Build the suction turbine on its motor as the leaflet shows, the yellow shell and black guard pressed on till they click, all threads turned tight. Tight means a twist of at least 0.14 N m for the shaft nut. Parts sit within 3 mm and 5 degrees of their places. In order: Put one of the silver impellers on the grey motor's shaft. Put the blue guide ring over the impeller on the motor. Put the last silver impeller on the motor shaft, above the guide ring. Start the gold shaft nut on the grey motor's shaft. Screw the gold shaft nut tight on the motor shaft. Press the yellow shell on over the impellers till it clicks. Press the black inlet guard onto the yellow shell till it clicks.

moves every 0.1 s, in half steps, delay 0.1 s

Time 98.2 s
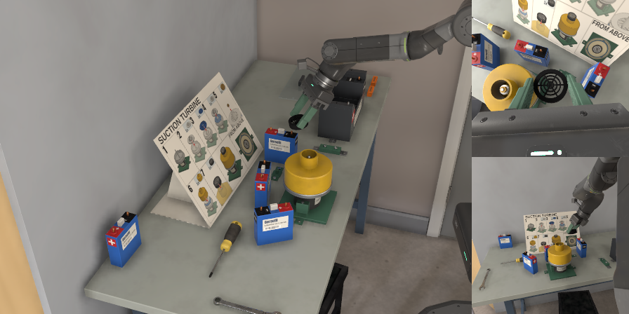C535 R538727620447584488477500597054e636635576

R518506406
R514512424499496497500
R510514444
R506512462
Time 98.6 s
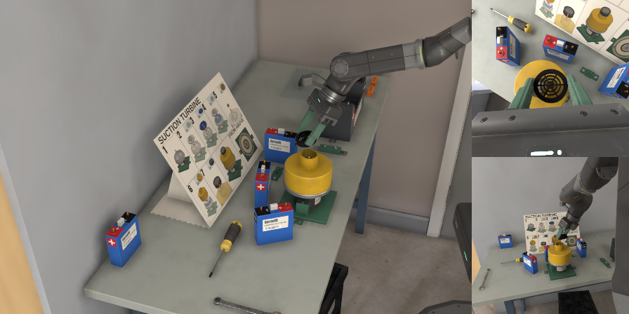C535 R542728599451586486473500596054e641631567

R505510476500500500500
R506510485
R503508493
R502506494
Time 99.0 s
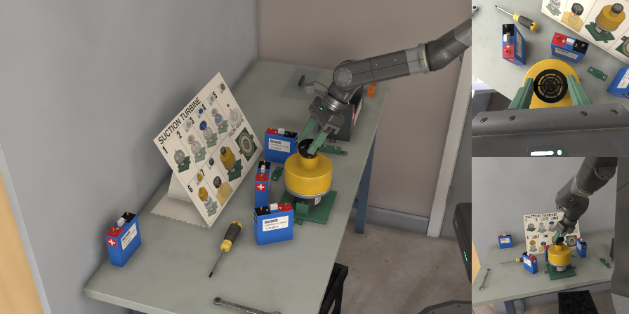C535 R542731593451586486473501596054e642631565

R501504496
hold
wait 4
R502500501
hold
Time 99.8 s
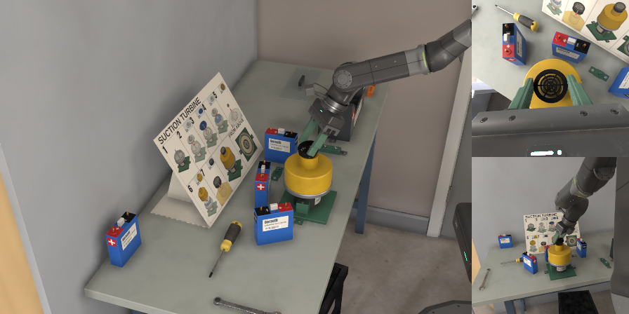C535 R542732592451586486473501596054e641631565

hold
hold
R503502499
R503506499
R503508499
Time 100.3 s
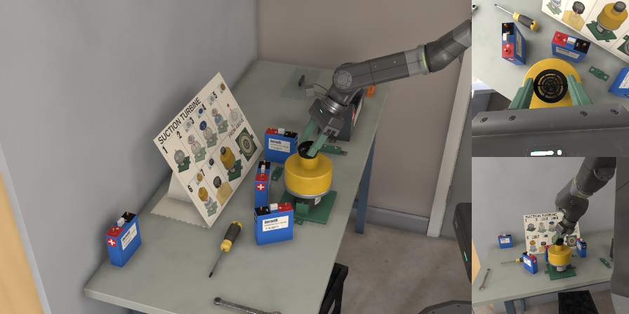C535 R542733592451586486473501596054e641631565

R503508499
R506504500
R508502501499500502500
R506502500497500507500
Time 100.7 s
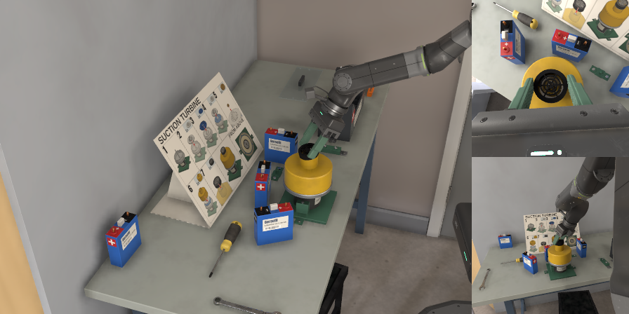C535 R543734593451586486473501596054e640631566

R506504500497500514500
R506506500495500519500
R506504500494500521500
R506504500493500523500
